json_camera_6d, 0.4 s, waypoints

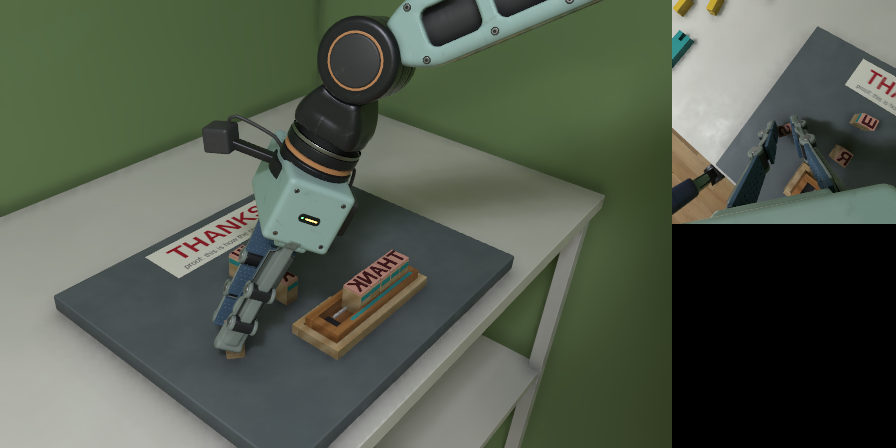R -99 92 649, -45 79 41, -20 -54 82, 23. Camera 493, 6 -84 -54
{"arm": {"position": [-0.099, 0.092, 0.649], "rotation": [-0.873, -0.282, -0.397, -0.199, -0.538, 0.819], "gripper": 0.023}}

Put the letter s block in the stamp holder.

{"arm": {"position": [-0.090, 0.069, 0.638], "rotation": [-0.864, -0.256, -0.434, -0.245, -0.539, 0.806], "gripper": 0.000}}
